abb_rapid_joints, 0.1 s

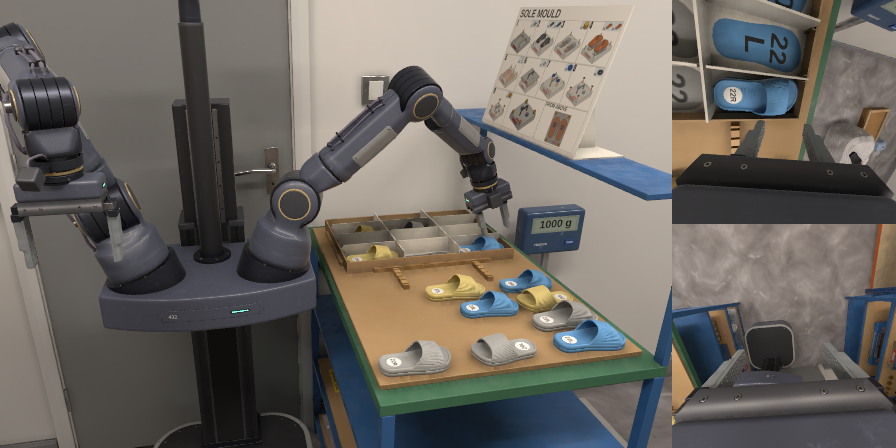R joints -11 12 9 94 -21 82 25, 411 -170 306, 0 0 -100, 0 -100 0, 110. L joints 77 28 -40 83 45 43 50, -48 744 105, 0 32 -95, -6 94 32, 54. Torso joints 527. Base. Camera 1205 80 642, -92 17 -36, 18 98 0
T_ROB_R: MoveAbsJ [-11.5,12.3,9.2,93.8,-20.9,82.0,25.1], vmax, fine, tool0;
T_ROB_R: g_MoveTo 110.0;
T_ROB_L: MoveAbsJ [76.8,28.5,-40.5,83.4,45.0,42.5,50.3], vmax, fine, tool0;
T_ROB_L: g_MoveTo 54.3;
Set_torso [527.2];
Set_base [0.0,0.0,0.0];

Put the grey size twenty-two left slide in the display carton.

T_ROB_L: MoveAbsJ [66.7,26.8,-43.8,85.1,39.8,40.6,59.7], vmax, fine, tool0;
